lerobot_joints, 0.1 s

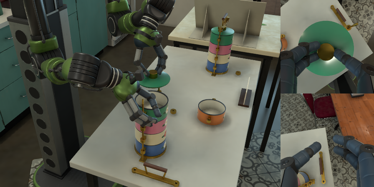R joints 30 2 115 58 -92 58, 579 -342 315, 76 -2 -65, -3 -100 0, 21, tips 0 -20 145, 12 19 146, -12 18 146. L joints -34 20 106 42 -107 98, 482 -134 335, 26 -18 -95, -63 -78 -3, 23, tips 0 20 144, 12 -21 146, -12 -21 146. Torso joints 712. Base. Camera 845 -969 842, -37 75 -55, 90 44 0
{"right_j1.pos": 29.9, "right_j2.pos": 2.0, "right_j3.pos": 114.6, "right_j4.pos": 57.8, "right_j5.pos": -91.8, "right_j6.pos": 58.4, "right_grip.pos": 17, "right_thumb_x.pos": 0.0, "right_thumb_y.pos": -19.9, "right_thumb_z.pos": 145.1, "right_index_x.pos": 11.5, "right_index_y.pos": 18.7, "right_index_z.pos": 146.4, "right_middle_x.pos": -11.5, "right_middle_y.pos": 18.5, "right_middle_z.pos": 146.1, "left_j1.pos": -33.9, "left_j2.pos": 20.3, "left_j3.pos": 106.3, "left_j4.pos": 42.1, "left_j5.pos": -106.7, "left_j6.pos": 97.8, "left_grip.pos": 19, "left_thumb_x.pos": 0.0, "left_thumb_y.pos": 19.8, "left_thumb_z.pos": 144.2, "left_index_x.pos": 11.5, "left_index_y.pos": -20.9, "left_index_z.pos": 146.1, "left_middle_x.pos": -11.5, "left_middle_y.pos": -20.7, "left_middle_z.pos": 146.2, "t1.pos": 712.3, "forward.pos": 0.0, "left.pos": 0.0, "turn_left.pos": 0.0}

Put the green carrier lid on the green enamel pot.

{"right_j1.pos": 29.8, "right_j2.pos": 1.9, "right_j3.pos": 114.7, "right_j4.pos": 57.8, "right_j5.pos": -91.8, "right_j6.pos": 58.3, "right_grip.pos": 17, "right_thumb_x.pos": 0.0, "right_thumb_y.pos": -19.8, "right_thumb_z.pos": 145.2, "right_index_x.pos": 11.5, "right_index_y.pos": 19.5, "right_index_z.pos": 146.9, "right_middle_x.pos": -11.5, "right_middle_y.pos": 18.1, "right_middle_z.pos": 146.0, "left_j1.pos": -34.9, "left_j2.pos": 20.1, "left_j3.pos": 100.6, "left_j4.pos": 42.1, "left_j5.pos": -102.9, "left_j6.pos": 92.3, "left_grip.pos": 7, "left_thumb_x.pos": 0.0, "left_thumb_y.pos": 8.8, "left_thumb_z.pos": 140.2, "left_index_x.pos": 11.5, "left_index_y.pos": -10.9, "left_index_z.pos": 143.1, "left_middle_x.pos": -11.5, "left_middle_y.pos": -10.6, "left_middle_z.pos": 143.2, "t1.pos": 712.4, "forward.pos": 0.0, "left.pos": 0.0, "turn_left.pos": 0.0}
